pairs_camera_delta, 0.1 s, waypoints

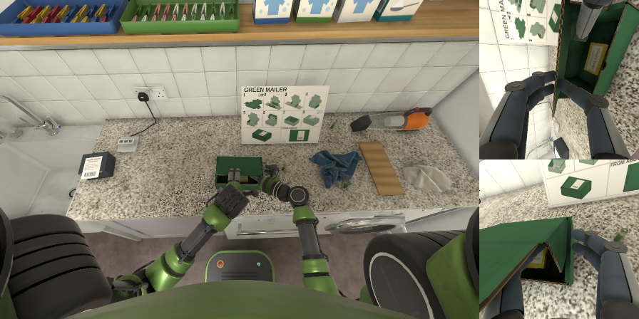R 96 45 872, -20 -43 88, 98 -3 21, 39, tips 0 -29 146, 12 27 146, -12 27 146. L -19 62 772, 2 -51 86, 0 86 51, 0, tips 0 4 143, 12 -11 146, -12 -11 146. Base. Head 0 60. Camera 895, 0 -50 -87

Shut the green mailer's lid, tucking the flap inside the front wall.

R: position x=+0 y=+1 z=+1 grip=+1 thumb thumb_x=+0 thumb_y=+0 thumb_z=-1 index index_x=+0 index_y=+0 index_z=+0 middle middle_x=+0 middle_y=+1 middle_z=+0 | L: position x=+0 y=+1 z=+0 thumb thumb_x=+0 thumb_y=-19 thumb_z=-11 index index_x=+0 index_y=+18 index_z=-8 middle middle_x=+0 middle_y=+17 middle_z=-8 | base forward=+0 left=+0 turn_left=+0.0 | head pan=-0.6 tilt=-0.1
